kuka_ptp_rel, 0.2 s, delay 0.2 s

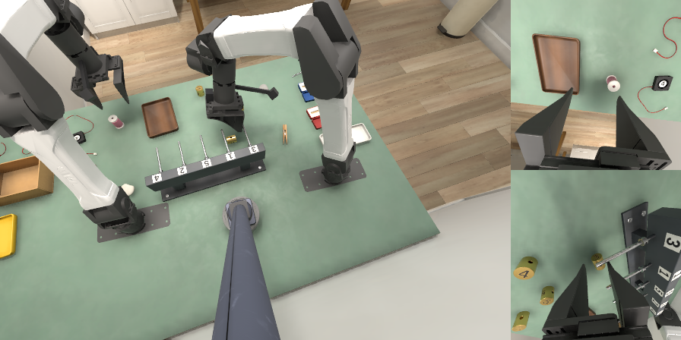R joints 45 24 91 71 70 -42, 265 -54 60, -30 18 -94, -95 4 31, 36. L joints 0 27 75 81 88 1, 397 292 107, -5 -3 -100, -1 100 -3, 75. Camera -105 -14 619, 36 -9 -93, -24 -97 0

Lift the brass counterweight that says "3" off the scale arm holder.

R: PTP_REL {A1 0.04, A2 -1.59, A3 2.68, A4 -2.48, A5 -0.62, A6 -0.39}
